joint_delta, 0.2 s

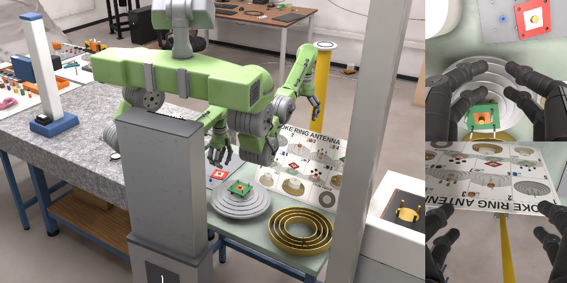R joints 2 24 83 10 110 160 18, 590 -214 345, 0 0 -100, 0 100 0, 100, tips 18 -58 146, 18 58 147, -18 58 147, -18 -58 147. L joints -24 -37 74 75 60 -147 -110, 379 60 144, 0 -1 -100, 97 -23 0, 19, tips 18 18 146, 18 -17 146, -18 -18 146, -18 18 146. Torso joints 834. Base. Camera -971 -641 1139, 76 41 -50, 47 -88 -2

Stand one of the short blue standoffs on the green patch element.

R500501499500500500500501t500500501i500500500m500500500r500500500 L560545391536448561365500t500500500i500500500m500501500r500500500 B500500500
